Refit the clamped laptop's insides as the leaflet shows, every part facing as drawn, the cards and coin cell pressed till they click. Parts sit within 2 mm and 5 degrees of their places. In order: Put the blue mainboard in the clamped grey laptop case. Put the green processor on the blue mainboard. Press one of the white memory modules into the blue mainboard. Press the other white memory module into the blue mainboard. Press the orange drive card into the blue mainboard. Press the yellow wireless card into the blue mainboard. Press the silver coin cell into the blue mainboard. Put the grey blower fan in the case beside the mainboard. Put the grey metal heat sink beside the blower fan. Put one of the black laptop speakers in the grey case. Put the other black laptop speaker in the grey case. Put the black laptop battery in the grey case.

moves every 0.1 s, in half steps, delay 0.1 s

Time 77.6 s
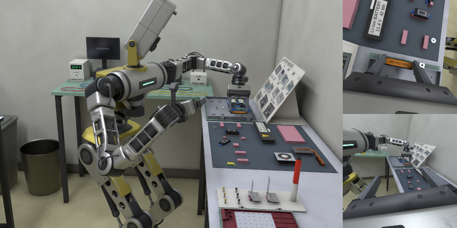C519 R516602577538508592587464467110e447648541 L582641676497585448400500506069e526594748

L517500606490500501500
L518500605490500501500
L518500605490500501500
L518500605490500501500
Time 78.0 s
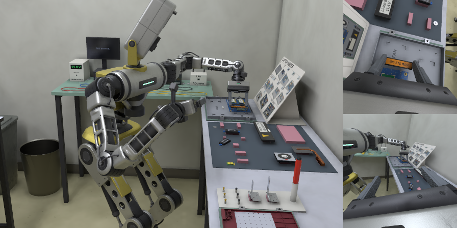C519 R516602577538508592587464467110e447648541 L585641699497581441400500506069e518595752

L517500602490498501500
L517500595490500501500
L516502585493500500500e524506492
L512504573494500501500e528506490
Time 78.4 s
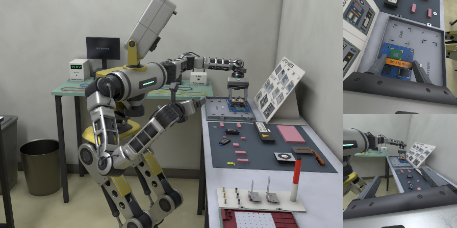C519 R516602577538508592587464467110e447648541 L590641723496575434400500505069e519595752

L509510556494500501500e526504489
Re499500502 L507518540e524504489
L505522522498500499500
L503518509
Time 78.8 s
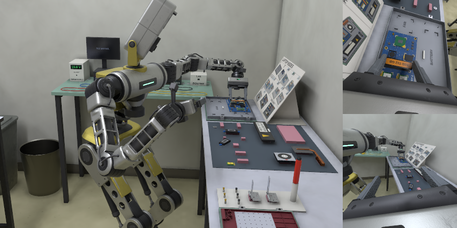C519 R516602577538508592587464467110e447649541 L591643733496573431400500505069e525596749

L501512503
L500508500
hold
hold
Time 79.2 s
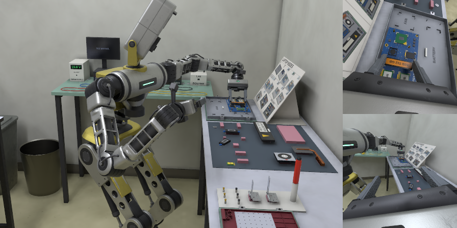C519 R516602577538508592587464467110e447649541 L592646734496572431400500505069e526596749

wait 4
L499500502
hold
hold
hold
L498504499499500502500
L498508499
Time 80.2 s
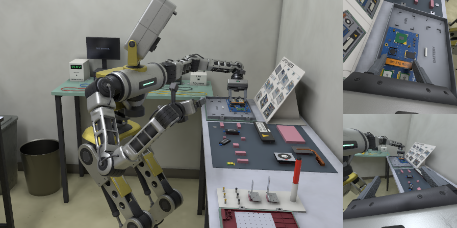C519 R516602577538508592587464467110e447649541 L591646735496572431400500505069e526596749

L498508499497500501500
L500506500
L501510498
L499518497
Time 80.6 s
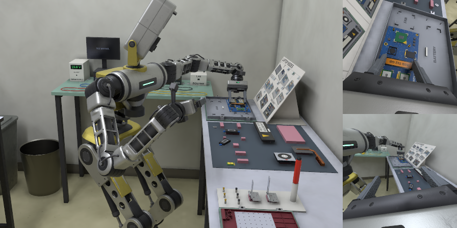C519 R516602577538508592587464467110e447649541 L591648734496571430400500505069e526596748

L499526497
L501532496503500502500
L500538493
L500544493
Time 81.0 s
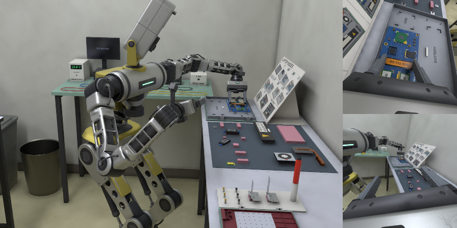C519 R515602577538508592587464467110e447649542 L591648734497570429400500505069e527596748

L500546493
hold
L500548493
L501546496
R508502503 L505506503499500502500
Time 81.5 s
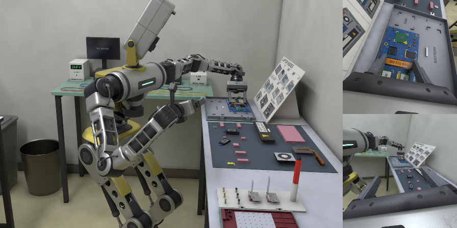C519 R515602577538508592587464467110e447649542 L591648734497569428400500504069e528596748

hold
R503498502 L504508501
hold
hold
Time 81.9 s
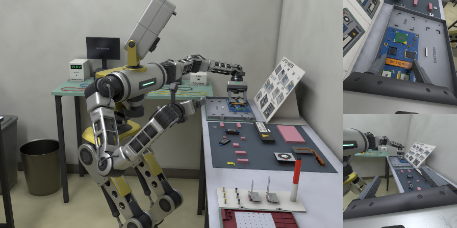C519 R516602577538508592587464467110e447649541 L591648734496568427400500505069e528597747

hold
R502502501 L504506501
L502504501
L502502501
L500502500
